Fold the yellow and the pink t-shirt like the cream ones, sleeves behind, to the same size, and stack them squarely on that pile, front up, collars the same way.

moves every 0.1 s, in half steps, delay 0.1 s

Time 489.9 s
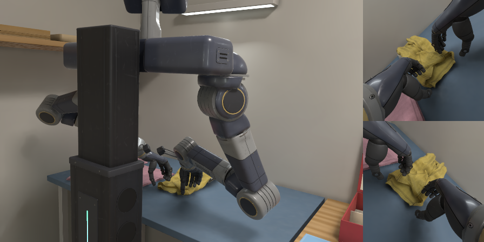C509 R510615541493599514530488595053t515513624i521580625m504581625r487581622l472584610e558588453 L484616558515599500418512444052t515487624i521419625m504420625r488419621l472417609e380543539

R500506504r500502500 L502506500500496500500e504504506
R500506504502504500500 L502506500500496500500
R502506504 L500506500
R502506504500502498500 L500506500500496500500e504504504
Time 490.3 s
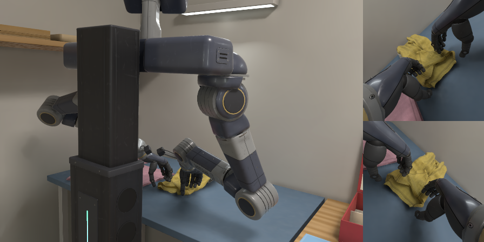C509 R510617543494599515533488594056t515511624i521582625m504582625r487583622l472585610e557588453 L484617559515599500419512442055t515488624i521418625m504418625r487418621l472415609e381544539

R502506504500502498500 L502506500
R500504504502502500500 L502504500
L500502500500498500500
R500500498
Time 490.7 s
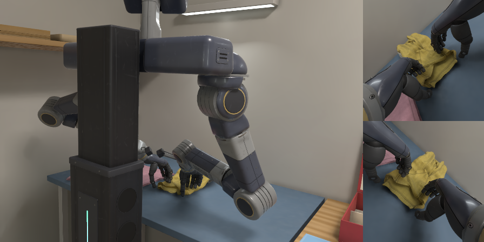C509 R510618544495599515534487593056t515511624i521582625m504582625r487583622l472585610e556589454 L484618559515599500421512440055t515488624i521418625m504418625r487418621l472415609e381545539

hold
hold
hold
R500502498 L502500498
L502502498
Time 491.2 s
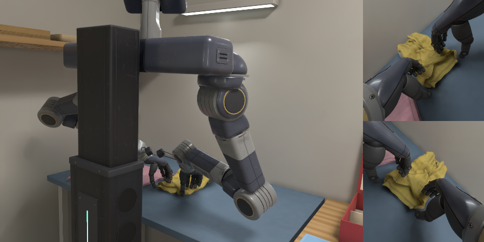C509 R510618544494599515534487593056t515511624i521582625m504582625r487583622l472585610e556589454 L484618559515599500421512440055t515488624i521418625m504418625r487418621l472415609e381545539

R500502498 L500504498
R500504498 L500506496
L502506498
L502504498
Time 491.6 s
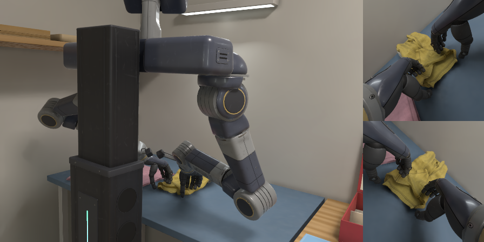C509 R510619544495599515534487593056t515511624i521582625m504582625r487583622l472585610e556589454 L485620559515599500421512440055t515488624i521418625m504418625r487418621l472415609e382547539

R500502498 L500504498
R500504500 L500506498
R500504500 L500506498
R500504500
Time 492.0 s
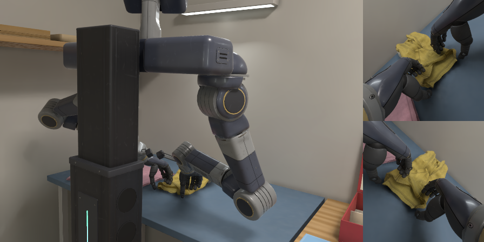C509 R510620544494599516534487593056t515511624i521582625m504582625r487583622l472585610e556589454 L485620559515599500421512440055t514489624i521418625m504418625r487418621l472415609e382547539

hold
Rt501502500i500499500r500497500l501497500 Lt501499500r500502500l500503500
Rt501506500i500497500m500498500r500494500l501494500 L500506500t501494500i500503500m500501500r500505500l500506500
R502504500t501512499i499494500m500497499 L502506502t502489500i500505500m500502500
R502504502t502521497i499490499m500494499r500496500l500496500 L502506502502500500500t502480498i500509500m500505500
